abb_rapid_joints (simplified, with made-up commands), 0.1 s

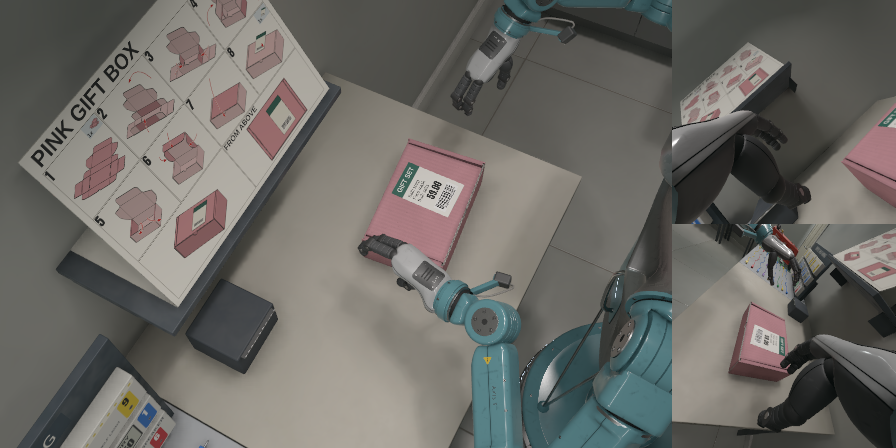R joints 65 50 -45 109 85 -77 -18, 496 -186 173, 0 0 -100, 41 91 0, 69, tips 15 4 125, 21 89 125, 4 89 125. L joints 22 53 -34 142 -11 -60 61, 496 196 173, 63 -11 -77, -76 12 -64, 70, tips 15 -4 124, 21 -89 125, 4 -89 125. Torso joints 239. Base. Camera 218 701 1377, 28 -39 -88, -87 -49 -7
T_ROB_R: MoveAbsJ [65.4,50.3,-44.8,109.0,85.4,-76.7,-18.3], v10, fine, tool0;
T_ROB_R: g_MoveTo 69.4;
T_ROB_R: Set_thumb [14.7,4.4,124.6];
T_ROB_R: Set_index [21.4,88.7,125.3];
T_ROB_R: Set_middle [4.3,89.0,125.4];
T_ROB_L: MoveAbsJ [21.6,52.7,-34.3,142.4,-11.1,-59.9,61.2], v10, fine, tool0;
T_ROB_L: g_MoveTo 69.8;
T_ROB_L: Set_thumb [15.4,-4.3,124.2];
T_ROB_L: Set_index [21.4,-89.3,125.2];
T_ROB_L: Set_middle [3.8,-88.8,125.5];
Set_torso [239.2];
Set_base [0.0,0.0,0.0];

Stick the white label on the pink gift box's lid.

Stop;
